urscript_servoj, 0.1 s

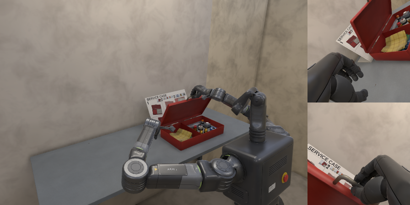R joints 91 47 -56 104 28 -65 52, 658 -228 317, 72 -1 -69, 69 2 72, 0, tips 17 38 124, 21 50 125, 5 48 124, -13 52 121, -26 50 109. L joints 111 66 -89 115 86 -42 12, 530 185 192, 34 -20 -92, -68 63 -38, 26, tips 15 -26 124, 21 -67 126, 4 -67 126, -12 -68 122, -28 -70 109. Torso joints 209. Base. Camera -356 808 782, 78 -53 -34, -57 -82 -1
servoj([1.5861, 0.8237, -0.9739, 1.8166, 0.4822, -1.1360, 0.9050]) # right
rq_move(255) # right
set_thumb([0.017, 0.038, 0.124]) # right
set_index([0.021, 0.050, 0.125]) # right
set_middle([0.005, 0.048, 0.124]) # right
set_ring([-0.013, 0.052, 0.121]) # right
set_little([-0.026, 0.050, 0.109]) # right
servoj([1.9319, 1.1480, -1.5468, 2.0017, 1.5002, -0.7301, 0.2038]) # left
rq_move(185) # left
set_thumb([0.015, -0.026, 0.124]) # left
set_index([0.021, -0.067, 0.126]) # left
set_middle([0.004, -0.067, 0.126]) # left
set_ring([-0.012, -0.068, 0.122]) # left
set_little([-0.028, -0.070, 0.109]) # left
set_torso([0.209])
set_base([0.000, 0.000, 0.0000])

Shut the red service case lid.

servoj([1.5821, 0.8333, -0.9666, 1.8247, 0.4942, -1.1370, 0.9092]) # right
set_thumb([0.016, 0.058, 0.116]) # right
set_index([0.021, 0.043, 0.122]) # right
set_middle([0.005, 0.047, 0.124]) # right
set_ring([-0.012, 0.049, 0.120]) # right
set_little([-0.028, 0.050, 0.109]) # right
servoj([1.9318, 1.1474, -1.5473, 2.0025, 1.4978, -0.7300, 0.2059]) # left
rq_move(184) # left
set_index([0.021, -0.068, 0.125]) # left
set_middle([0.004, -0.068, 0.126]) # left
set_ring([-0.012, -0.067, 0.121]) # left
set_little([-0.028, -0.070, 0.110]) # left
set_base([0.000, 0.000, -0.0002])
